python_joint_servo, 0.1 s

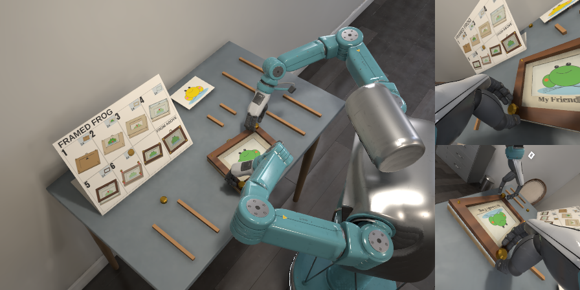R joints 115 63 -108 105 115 -49 -37, 515 -229 53, 0 0 -100, 35 94 0, 33, tips 15 23 124, 24 71 125, 7 71 126. L joints 120 16 -109 118 63 -84 116, 489 35 53, -1 -1 -100, -99 -17 1, 34, tips 15 -22 125, 24 -71 126, 6 -71 125. Torso joints 188. Base. Camera 320 742 1234, 20 -56 -80, -94 -33 -1
right.servo_j([2.012, 1.091, -1.881, 1.839, 2.005, -0.863, -0.653])
right.gripper.move(0.033)
right.move_thumb(0.015, 0.023, 0.124)
right.move_index(0.024, 0.071, 0.125)
right.move_middle(0.007, 0.071, 0.126)
left.servo_j([2.095, 0.283, -1.899, 2.063, 1.096, -1.468, 2.024])
left.gripper.move(0.034)
left.move_thumb(0.015, -0.022, 0.125)
left.move_index(0.024, -0.071, 0.126)
left.move_middle(0.006, -0.071, 0.125)
torso.move(0.188)
base.move(0.000, 0.000, 0.000)

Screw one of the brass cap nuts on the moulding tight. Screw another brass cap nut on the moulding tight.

right.servo_j([2.003, 1.090, -1.884, 1.838, 1.999, -0.855, -0.654])
right.gripper.move(0.032)
right.move_index(0.024, 0.070, 0.125)
right.move_middle(0.007, 0.070, 0.126)
left.servo_j([2.087, 0.281, -1.906, 2.061, 1.086, -1.464, 2.024])
left.gripper.move(0.032)
left.move_thumb(0.015, -0.024, 0.125)
left.move_index(0.024, -0.069, 0.126)
left.move_middle(0.006, -0.070, 0.125)
